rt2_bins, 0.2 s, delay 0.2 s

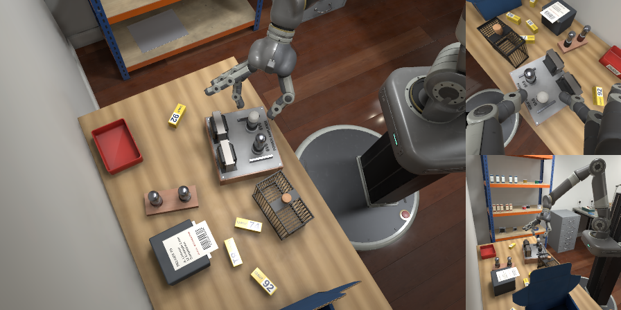R 525 -11 167, 25 50 -83, 92 -40 4, 61, tips 0 -43 176, 30 123 158, 0 41 178, -30 124 157. Base. Camera 660 440 943, -7 -38 -92, -100 8 4

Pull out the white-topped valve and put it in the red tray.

0 128 128 121 128 128 128 163 128 133 128 128 128 128 128 124 128 128 128 128 128 128 128
